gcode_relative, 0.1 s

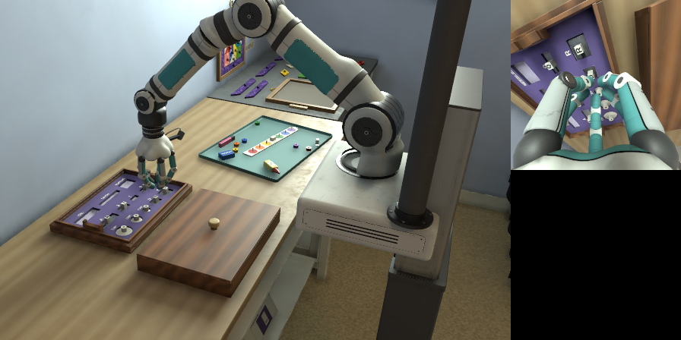R 650 -33 86, -3 1 -100, -27 96 2, 20, tips 0 -18 146, 17 -6 146, 11 14 147, -10 14 146, -18 -6 147. Base. Camera -78 1132 866, 30 -83 -48, -93 -36 4

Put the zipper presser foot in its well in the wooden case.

G91 G1 X-12.5 Y-25.5 Z0.9 A0.1 B-0.1 C-6.6 S22.7
M100 (thumb) 0.0 -2.0 0.0
M100 (index) 2.2 -1.0 0.0
M100 (middle) 1.0 2.2 0.0
M100 (ring) -1.2 2.1 0.0
M100 (little) -3.0 -0.8 0.8
